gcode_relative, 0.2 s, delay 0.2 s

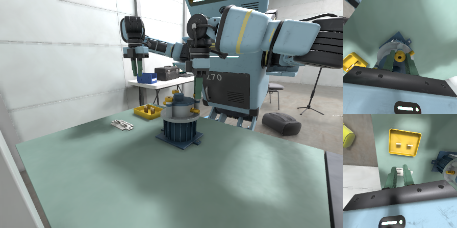R 429 -298 220, -1 0 -100, -30 95 0, 18. L 440 50 176, 0 0 -100, 77 64 0, 28. Base. Camera 915 335 311, -71 -61 -36, -65 76 -1

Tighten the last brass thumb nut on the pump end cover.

T2 G91 G1 X0.1 Y0.1 Z0.3 A0.0 B0.1 C1.6 S21.5
